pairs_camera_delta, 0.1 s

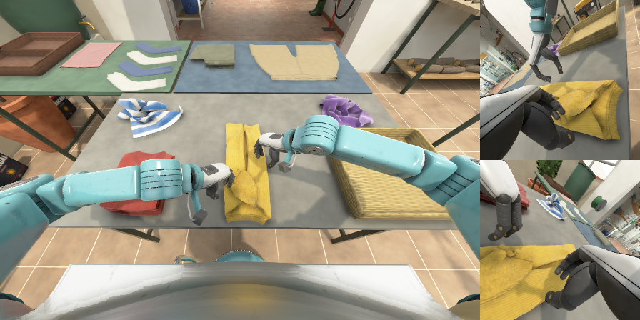R 83 -2 542, -6 58 81, -58 -68 45, 36, tips 15 21 124, 21 72 125, 4 73 126. L -54 90 486, 5 59 81, -63 65 -43, 35, tips 15 -22 125, 21 -72 125, 4 -72 125. Base. Head 0 56. Camera 1331, 0 -56 -83

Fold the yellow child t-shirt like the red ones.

R: position x=+8 y=+40 z=-21 rotation rx=-0.5 ry=-1.9 rz=-3.6 grip=-1 thumb thumb_x=+0 thumb_y=+0 thumb_z=+0 index index_x=+0 index_y=+0 index_z=+0 middle middle_x=+0 middle_y=-1 middle_z=+0 | L: position x=+0 y=+9 z=-1 rotation rx=-0.2 ry=+2.1 rz=+2.7 grip=-1 thumb thumb_x=+0 thumb_y=+0 thumb_z=+0 index index_x=+0 index_y=+0 index_z=+0 middle middle_x=+0 middle_y=+0 middle_z=+0 | head pan=+0.1 tilt=-0.1
